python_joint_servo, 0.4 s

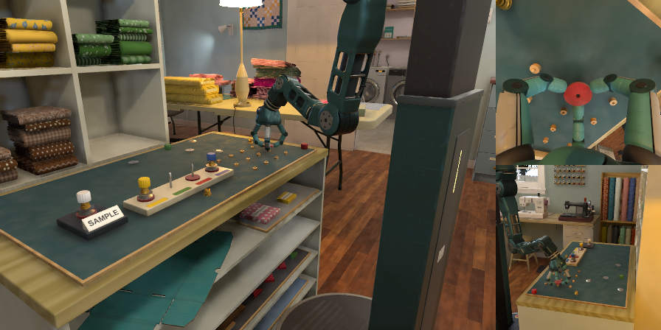R joints 18 4 109 16 -76 157, 452 -87 801, 0 0 -100, -99 -11 0, 39, tips 0 -28 136, 24 14 136, -24 14 136. Torso joints 664. Base. Camera -338 844 1145, 66 -68 -32, -72 -69 -1
arm.servo_j([0.307, 0.078, 1.898, 0.274, -1.329, 2.745])
arm.gripper.move(0.039)
arm.move_thumb(0.000, -0.028, 0.136)
arm.move_index(0.024, 0.014, 0.136)
arm.move_middle(-0.024, 0.014, 0.136)
torso.move(0.664)
base.move(0.000, 0.000, 0.000)

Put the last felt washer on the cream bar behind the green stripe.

arm.servo_j([0.194, 0.085, 2.065, 0.267, -1.501, 2.787])
base.move(0.000, 0.000, -0.001)
